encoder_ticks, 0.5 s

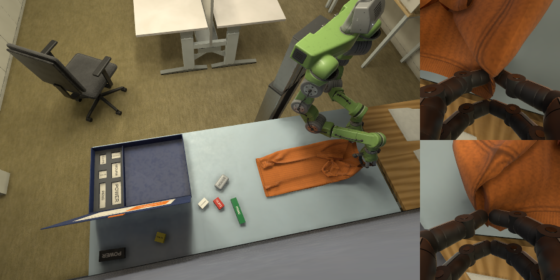R joints -11 1 38 80 142 119 9, 587 -85 154, 37 12 -92, -76 61 -23, 0, tips 18 -9 144, 18 7 143, -18 5 142, -18 -5 142. L joints -39 -20 46 95 27 -128 47, 444 3 151, 43 6 -90, -78 52 -34, 1, tips 19 10 145, 18 -7 144, -18 -5 143, -18 5 143. Torso joints 719. Base. Camera 243 -1117 1459, -29 31 -91, 69 72 2
1918,2061,2476,2962,3666,3398,2146,0,18,-9,144,18,7,143,-18,5,142,-18,-5,142,1600,1823,2572,3125,2351,592,2586,1,19,10,145,18,-7,144,-18,-5,143,-18,5,143,719,0,0,2048

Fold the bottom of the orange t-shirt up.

1944,2004,2537,3029,3648,3450,2057,0,18,15,130,18,-26,122,-18,-25,123,-18,25,122,1546,1793,2599,3183,2310,589,2595,0,19,-15,130,18,27,121,-18,27,121,-18,-27,120,719,0,0,2048
